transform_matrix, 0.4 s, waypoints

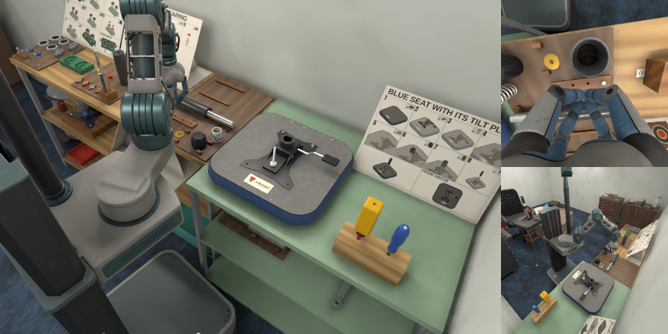R 479 352 100, 0 0 -100, 70 72 0, 7, tips 0 -13 158, 13 0 157, 0 13 158, -13 0 157. Base. Camera -169 -617 921, 52 46 -72, 68 -73 2
matrix: -0.719 0.695 0.000 0.479 0.695 0.719 0.001 0.352 0.000 0.001 -1.000 0.100; gripper: 0.007; thumb: 0.000 -0.013 0.158; index: 0.013 0.000 0.157; middle: 0.000 0.013 0.158; ring: -0.013 0.000 0.157
base: 0.000 0.000 0.000

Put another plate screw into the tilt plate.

matrix: -0.647 0.762 -0.006 0.478 0.762 0.647 -0.008 0.225 -0.003 -0.010 -1.000 0.170; gripper: 0.000; thumb: 0.000 -0.011 0.157; index: 0.010 0.000 0.156; middle: 0.000 0.010 0.156; ring: -0.011 0.000 0.156
